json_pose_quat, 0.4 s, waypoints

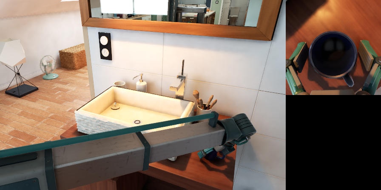R 786 -510 21, 32 38 -87, 77 -64 0, 88. Base. Camera 46 -544 626, 82 37 -44, 42 -91 0
{"arm": {"position": [0.786, -0.510, 0.021], "rotation": [0.107, -0.875, -0.410, -0.235], "gripper": 0.088}, "base": [0.000, 0.000, 0.000]}

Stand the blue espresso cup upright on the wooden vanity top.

{"arm": {"position": [0.771, -0.529, 0.078]}}
